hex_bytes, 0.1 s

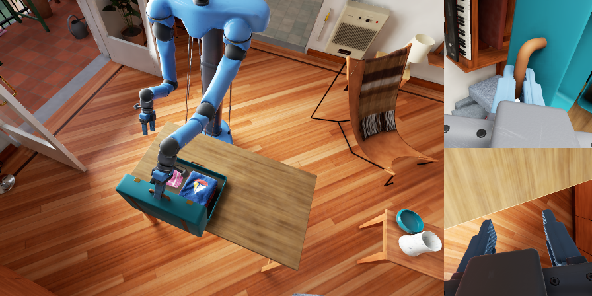R -396 1150 821, -5 87 -48, -34 -47 -81, 60. L -229 943 344, -25 76 -60, 30 65 70, 12. Base. Camera 1310, 4 85 53, 100 -4 0

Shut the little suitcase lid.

8008008008008008005CB80284C7B48118047FBE7A800800800
